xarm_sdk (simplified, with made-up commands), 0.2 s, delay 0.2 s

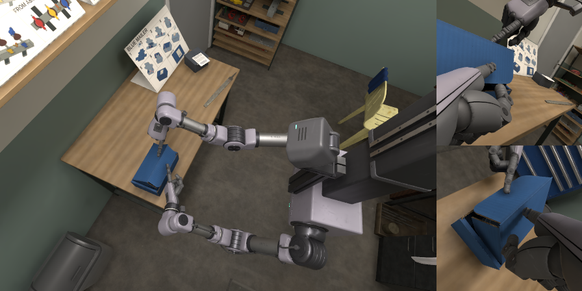R 707 -124 1007, 28 -34 -90, 1 93 -35, 1, tips 32 78 96, 31 149 89, 5 40 64, -11 37 58, -27 36 54. L 544 35 920, -41 -81 -41, -85 51 -15, 0, tips 31 -83 87, 31 -149 90, 5 -40 64, -11 -38 59, -27 -36 54. Base. Camera 421 304 1940, 1 -43 -90, -97 -24 10
right.set_servo_cartesian([706.6, -124.3, 1007.5, -158.4, 15.2, -174.8])
right.set_gripper_position(11)
right.move_thumb(32.4, 78.3, 96.1)
right.move_index(31.1, 149.2, 89.0)
right.move_middle(5.0, 39.9, 64.5)
right.move_ring(-11.2, 37.4, 58.4)
right.move_little(-26.9, 36.5, 54.3)
left.set_servo_cartesian([543.7, 34.8, 919.8, -160.0, -64.0, -139.0])
left.set_gripper_position(0)
left.move_thumb(31.1, -83.2, 87.5)
left.move_index(31.0, -148.7, 89.8)
left.move_middle(5.0, -40.0, 63.8)
left.move_ring(-11.3, -37.9, 59.0)
left.move_little(-26.9, -36.4, 54.4)
base.move(0.0, 0.0, 0.0)

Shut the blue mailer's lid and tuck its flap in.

right.set_servo_cartesian([705.7, -123.6, 1007.0, -157.6, 15.2, -173.4])
right.set_gripper_position(18)
right.move_thumb(33.0, 78.2, 96.0)
right.move_index(31.1, 151.3, 85.7)
right.move_middle(5.0, 39.9, 64.4)
right.move_ring(-11.1, 37.2, 58.2)
right.move_little(-26.7, 36.2, 54.8)
left.set_servo_cartesian([558.1, 32.9, 909.3, -155.8, -63.5, -142.2])
left.move_index(31.1, -151.0, 85.4)
left.move_middle(5.0, -40.0, 64.4)
left.move_ring(-11.3, -38.3, 59.5)
left.move_little(-27.0, -36.4, 54.4)
